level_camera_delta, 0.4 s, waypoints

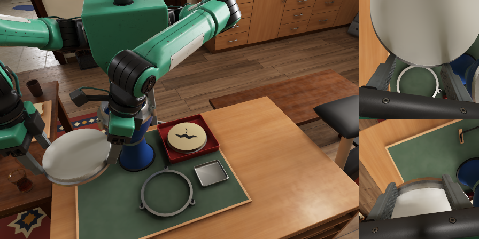R -337 436 361, 9 100 1, -17 0 99, 67. L -178 441 389, -38 92 -7, -17 0 99, 67. Base. Camera 753, -3 68 74, 100 4 0

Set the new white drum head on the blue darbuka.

R546493654500500499499 L541490652504500479499 B500500500
